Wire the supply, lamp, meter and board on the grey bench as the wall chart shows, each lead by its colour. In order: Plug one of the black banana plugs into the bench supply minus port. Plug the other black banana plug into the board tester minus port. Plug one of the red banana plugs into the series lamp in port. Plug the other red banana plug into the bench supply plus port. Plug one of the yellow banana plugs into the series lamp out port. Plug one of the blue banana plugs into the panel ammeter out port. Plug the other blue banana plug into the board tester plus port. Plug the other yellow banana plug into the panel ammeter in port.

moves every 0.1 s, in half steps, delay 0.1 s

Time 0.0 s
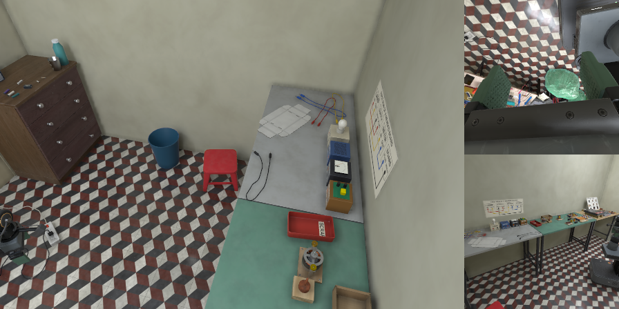C543 R301753387500600501543501410094e297733308

hold
B502500503
B507500512
B513500524
B520501536
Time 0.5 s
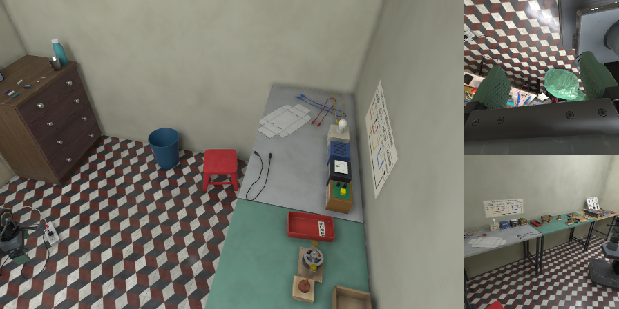C543 R300753388500600501545501411094e298733309

B526501547
R499500502 B531502555
B535502562
B539502568
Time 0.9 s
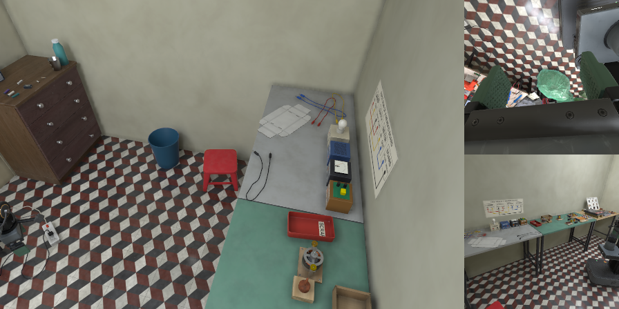C543 R294753396500600501558501419094e303733316

B541503572
R500500500 B543503576
R498500499 B544503576
B543503574
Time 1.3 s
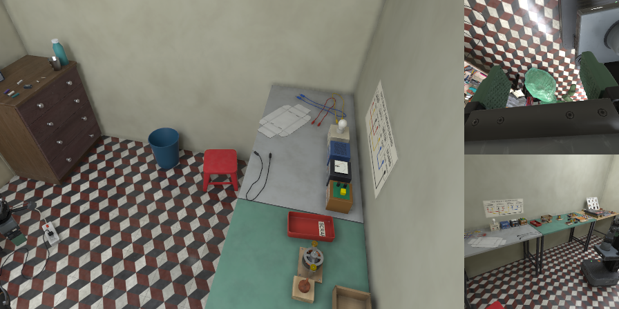C543 R284753405500600501575501434094e311733329

B541503573
B539503568
B536502561
B531502553
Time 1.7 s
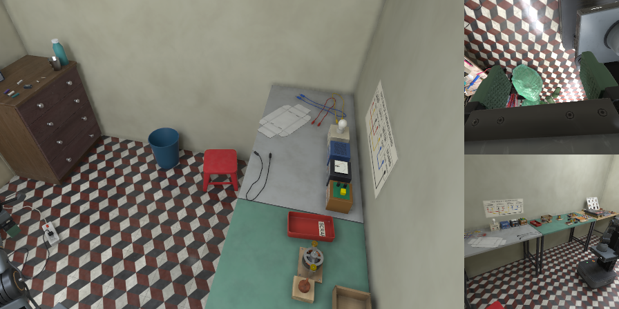C543 R272753412500600501588501452094e315733344

B525502544
R500500500 B520501535
R502500501 B514501523
B507501512
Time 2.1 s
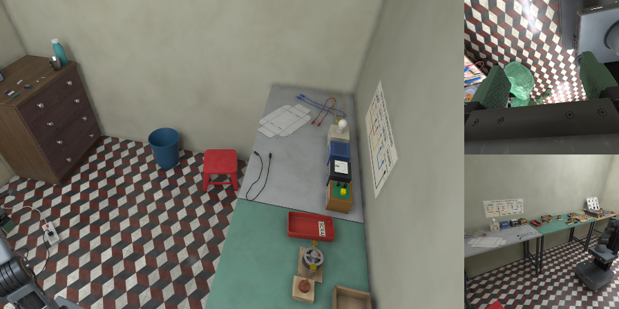C543 R265753415500600500593501463094e316733354

R501498498 B503501504
B505501500
R502500501 B510501500
B515501500
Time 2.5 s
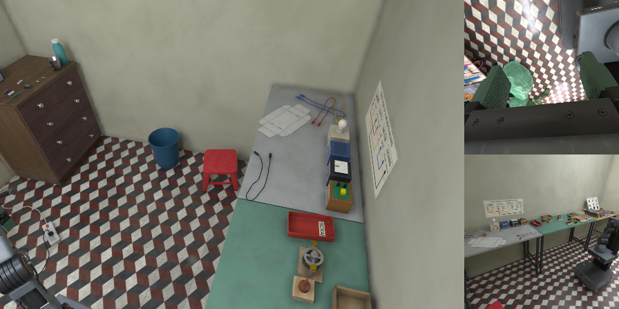C543 R265753416500600501593501465094e316733356

B520501499
B525501498
B530500496
B536500495
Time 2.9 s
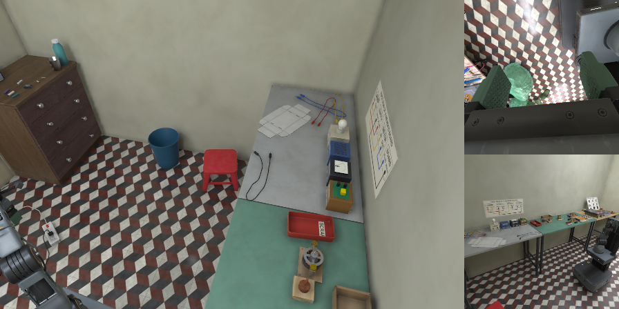C543 R267753425500600501594501465094e319733364

B540500496
B544500497
B548500496
B552500496
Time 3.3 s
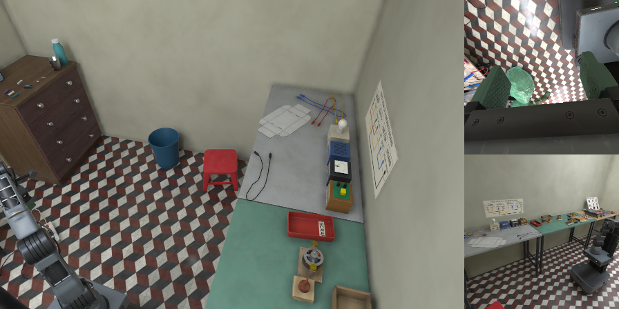C543 R274753442500600501594501465094e325733380

B555500496
B559499497
B562499497
B565499498
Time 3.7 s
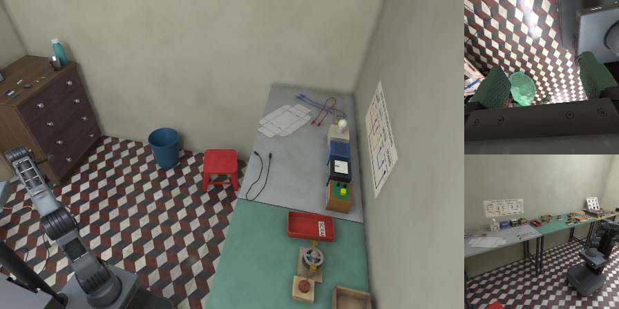C543 R284753466500600501593501464094e334733403

B567499499
B569499499
B570499500
B572500500
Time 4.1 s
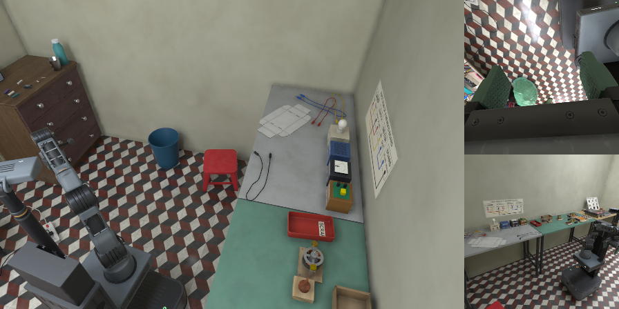C543 R293753491499600501593501464094e345733431

B573500501
B573500500
B573500500
B573500500
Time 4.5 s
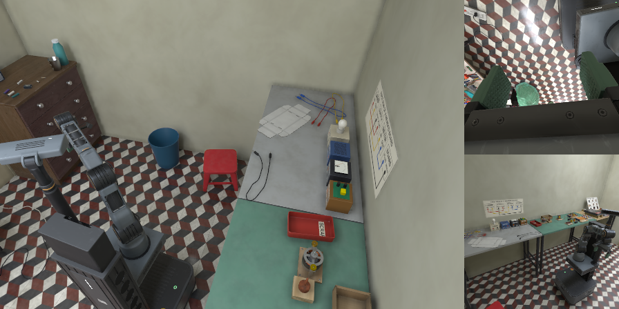C543 R306753525500600501593501464094e356733461

B572500500
B572500500
B570500499
B568500499
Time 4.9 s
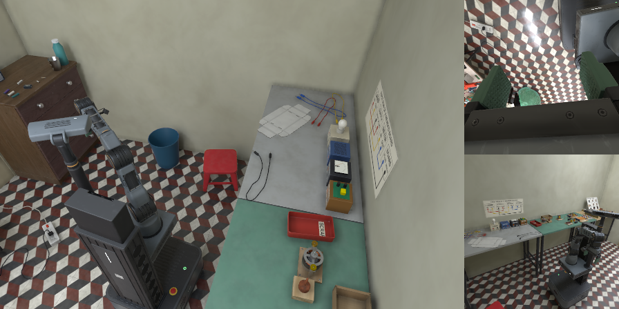C543 R318753555500600501593501464094e368733491

B566500499
B564500500
B561500500
B558500500
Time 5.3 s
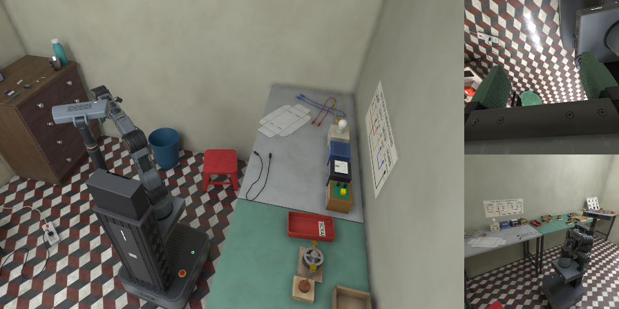C543 R327753579499600500593501464094e379733518

B554500500
B551500500
B547500500
B543500500
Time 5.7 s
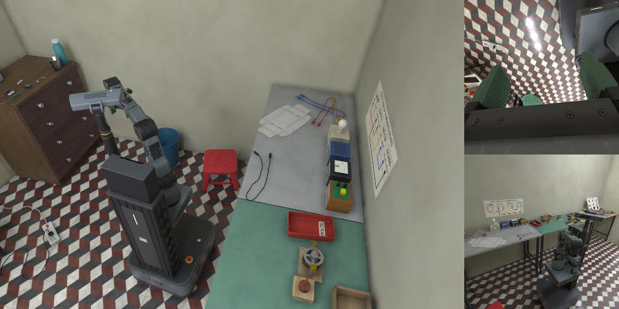C543 R337753604499600500593501464094e388733541

B538500499
B533500499
B529500500
B524500500
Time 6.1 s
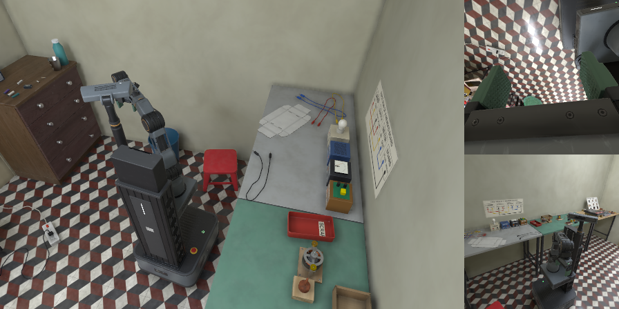C543 R343753619499600500593501464094e394733557

B518500500
B513500500
B509500500
hold
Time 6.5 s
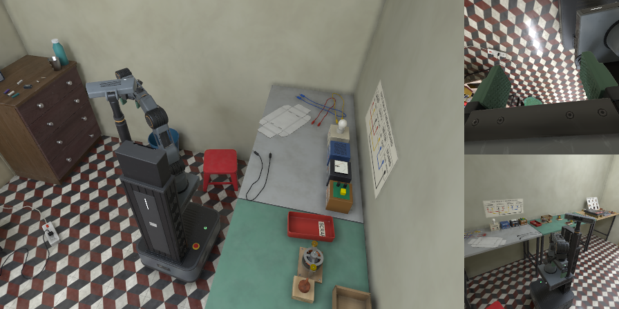C543 R346753626499600500593501464094e397733565

hold
hold
B502500498
B505500491
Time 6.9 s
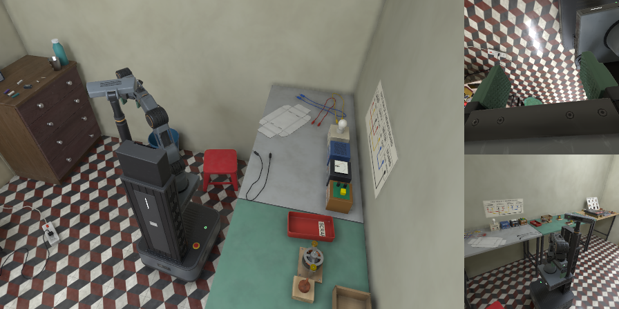C543 R346753627499600501593501463094e397733566

B510500481
B516500470
R503500502 B521499461
B526499452
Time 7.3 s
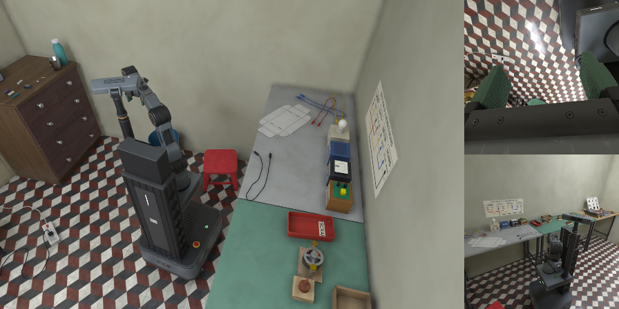C543 R354753635500600501591501458094e401733571

B530498446
B534498440
R502500501 B537498434
B540497429
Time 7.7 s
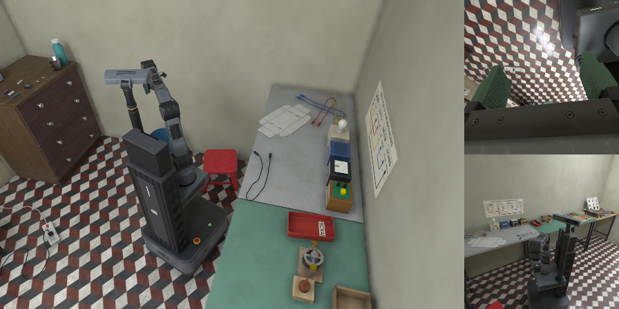C543 R375753652500600501583501445094e412733582

B542497424
B543497423
B544497422
B544496421
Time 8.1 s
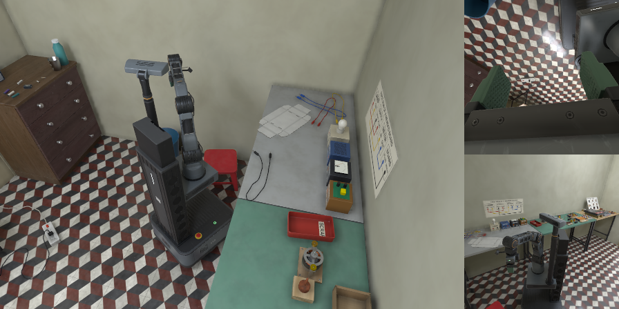C543 R415753675500600501566501425094e430733596

B544496421
B543497426
B541497431
B538497433
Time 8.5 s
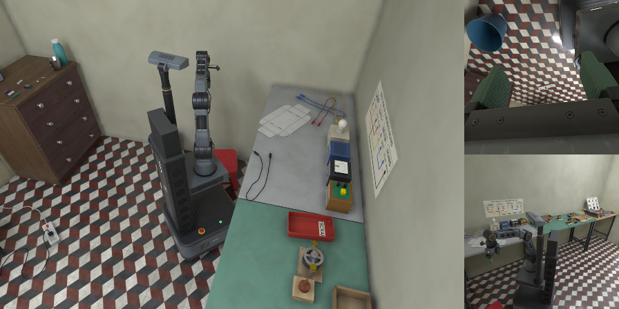C543 R457753685500600501547501412094e453733605

B535497438
B531498446
B527498454
B522498461
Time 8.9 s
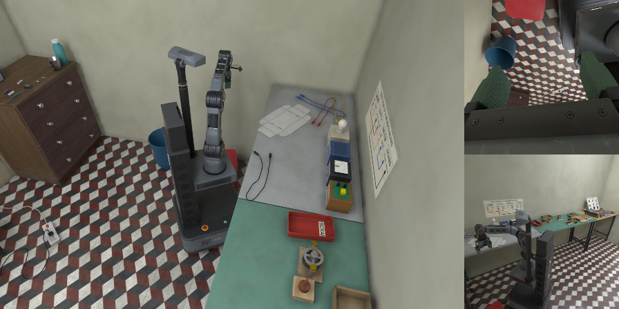C543 R491753686500600501529501404094e473733609

B518499470
R497500500 B512499480
B507499488
hold
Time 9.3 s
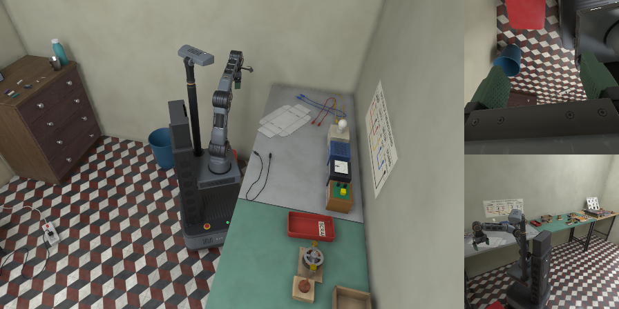C543 R505753685500600501521501402094e483733609

hold
hold
hold
B500500500
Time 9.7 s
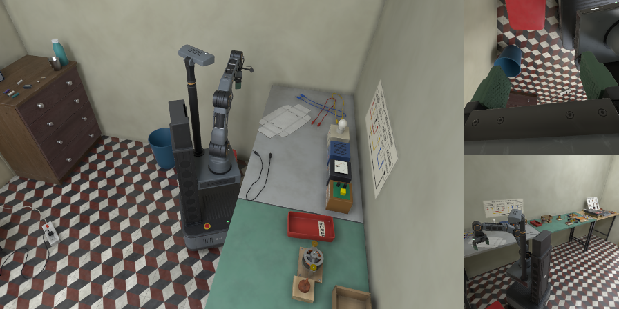C543 R506753685500600501521501402094e484733609

R500496500
R500490500e500490500
R500482500e500480500
R500474500e498472499
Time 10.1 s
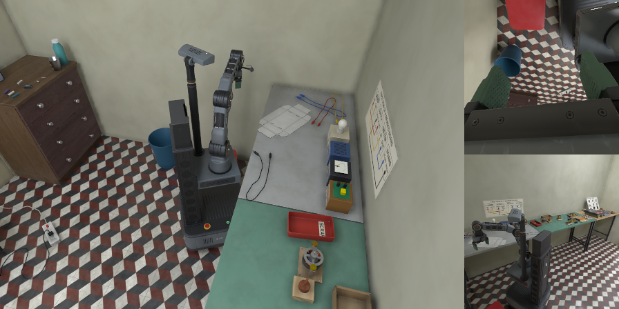C543 R506751685500600501521501402094e484732609

R500468500e500466500
R500460500e500460500
R500454500e502458501
R500448500e502458504
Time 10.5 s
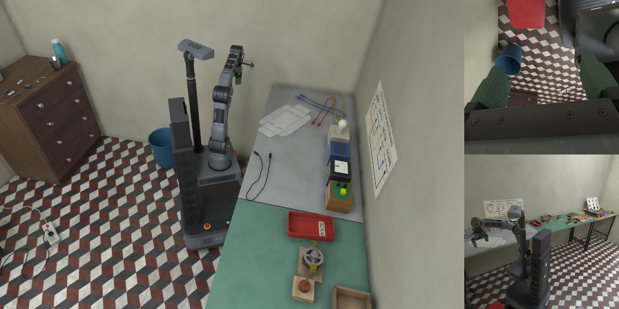C543 R506743685500600501521501402094e484725609

R500450500e500460503
R501456498e500460500
R501460498e500460500
R500460500e500460500
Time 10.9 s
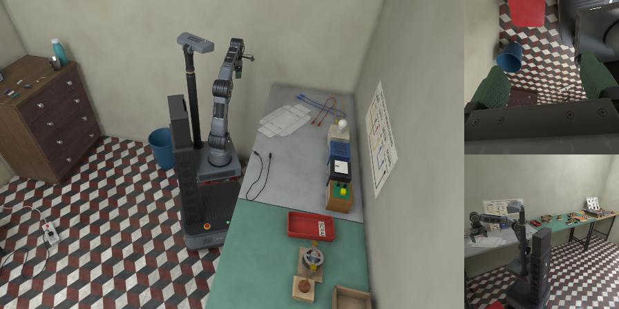C543 R506733685500600501521501402094e484716610

R500462500e498458499
R500460500e498458499
R500458500e500458500
R500460500e500458500
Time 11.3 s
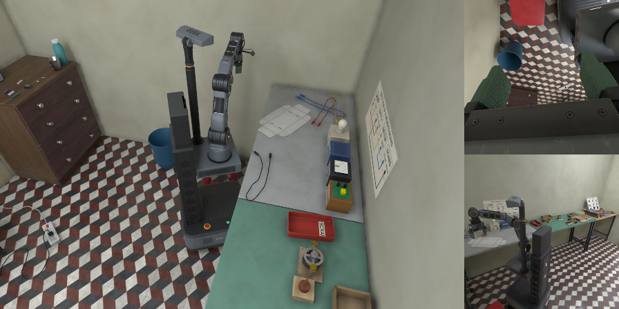C543 R506724685500600501521501402094e484707610

R500458500e500458500
R500460500e498458499
R500458500e500458500
R500456500e500460500
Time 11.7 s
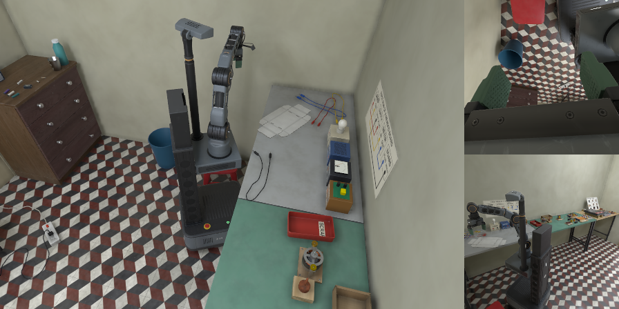C543 R506715685500600501521501402094e484698610

R500458500e500460500
R501462498e500460497
R501460498e498460499
R500458500e500460500
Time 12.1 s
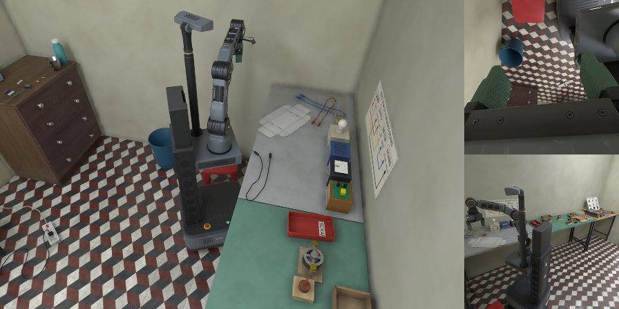C543 R506705685500600501521501402094e484689610

R500460500e500458500
R500460500e500458500
R500458500e500458500
R500458500e500458500
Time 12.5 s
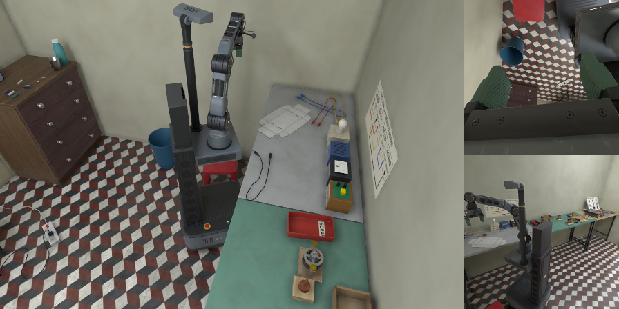C543 R506697685500600501521501402094e484679610

R500460500e500458500
R500458500e500458500
R498458499e498458499
R498458499e500458500
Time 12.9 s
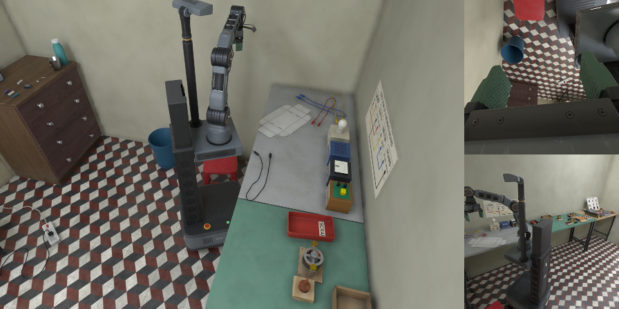C543 R506687685500600501521501402094e484670610

R501462498e500460500
R503468500e500460497
R500474500e499462494
R500482500e500474497
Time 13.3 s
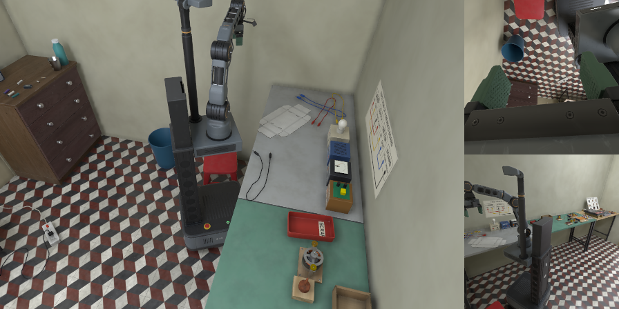C543 R506680685500600501521501402094e484661609

R500492500e500490500
hold
hold
hold
R506506489500500500460
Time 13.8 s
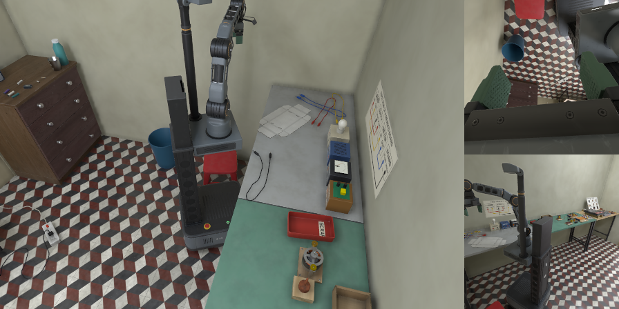C543 R506678685500600501521501402094e484658609

R513518477498498499460
R524534458498496499460
R535548441500492500500
R544560426500482500500
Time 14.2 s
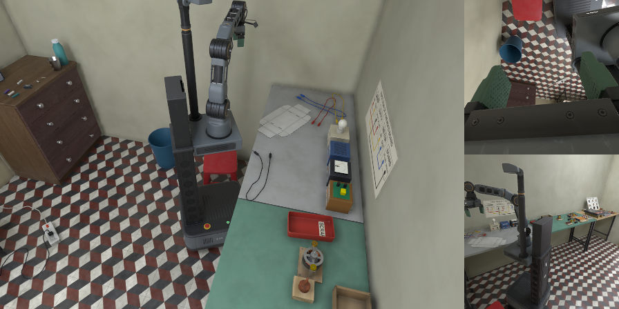C543 R509682680501600500523500403094e483656604

R548568418500472500460
R549570416500464500460
R550572415501458498460
R550572415501452498468
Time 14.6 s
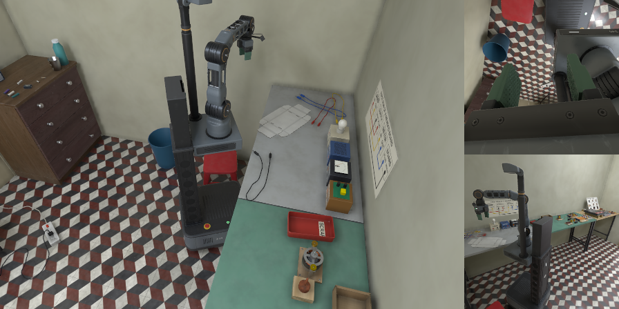C543 R519697663500600501541500409058e478655590

R549570416500450497500
R550570418500450497500
R550572418501450498500
R550572418501452498500
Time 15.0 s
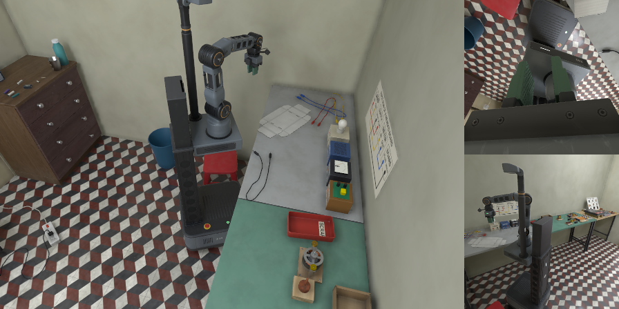C543 R529711647501600502568500427027e472656583

R549572416501452498500
R549572416501450498500
R547570415501450498500
R538572411501450498500
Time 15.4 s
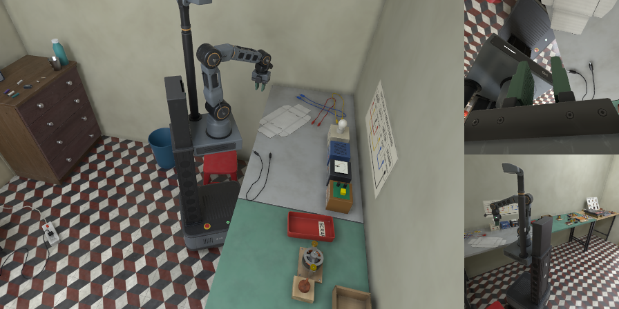C543 R541729626501600504592501461026e470656585

R530574407501450498500
R519572406501450498500
R509572403501450498500
R498572400500450500500
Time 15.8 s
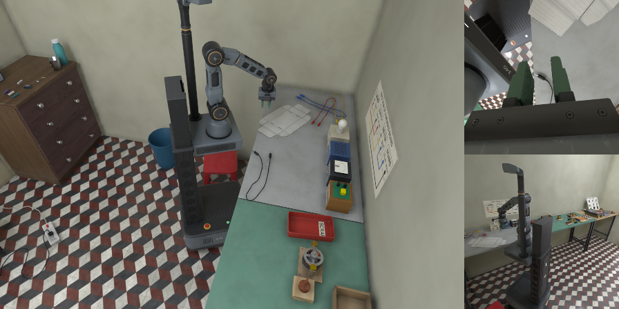C543 R547746606500600506600500498026e475655589

R493570401500450500500
R491570403500452500500
R490570401500454500500
R484570402500460500500
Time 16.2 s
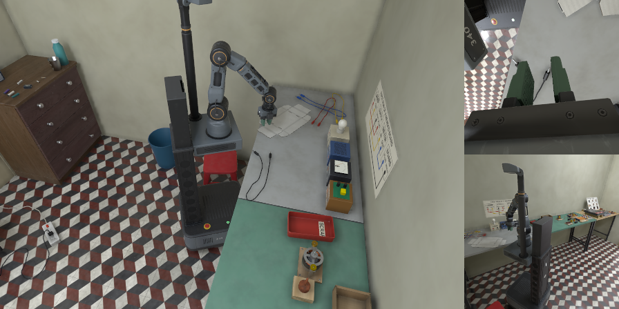C543 R546762585497600506594500535026e485655589

R478570407500470500500
R466564423498480499500
R455554440498486499500
R460538464
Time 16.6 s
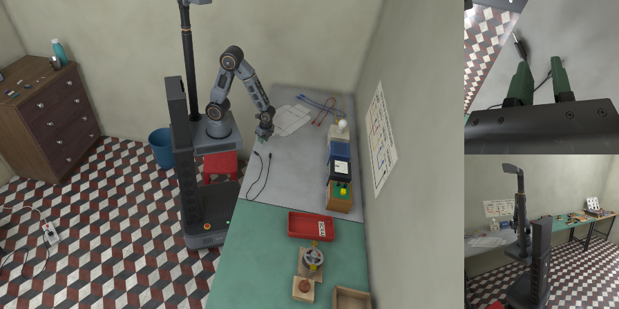C543 R541777565496600506583500556026e498658581

R473522482
R488510493
hold
hold
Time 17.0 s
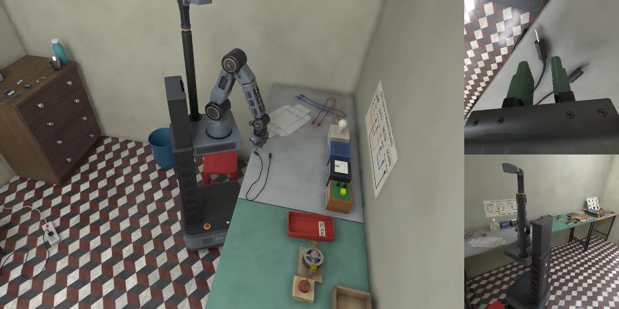C543 R534782560496600506581500558026e500659577

hold
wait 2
R501504498500498500500
R501510498
R501512498
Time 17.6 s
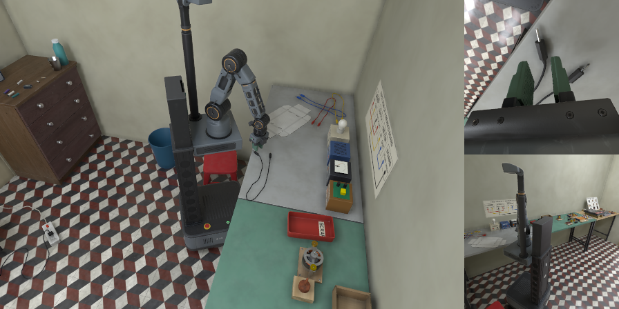C543 R534783560496600505581500558026e500659577

R501510498
R501510498500498500500
R501512498
R501512498500498500500
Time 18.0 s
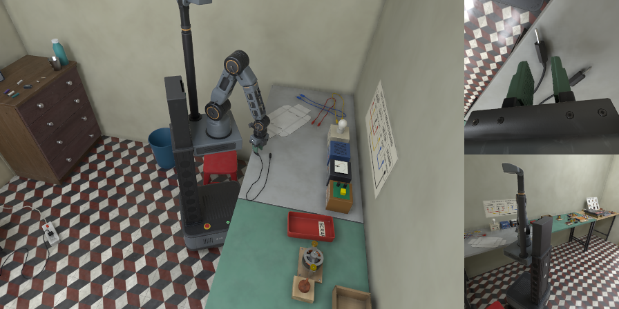C543 R534785559496600505581500559026e503660576

R501510498
R503510500500498500500
R502510501
R500512500500498500500
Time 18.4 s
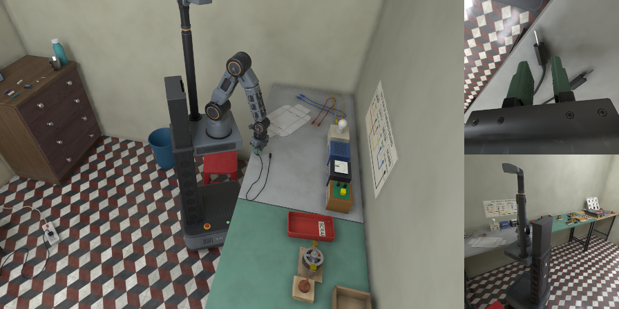C543 R535788559496600505580500560026e505662574

R501512498
R501510498
R500510500
R500510500
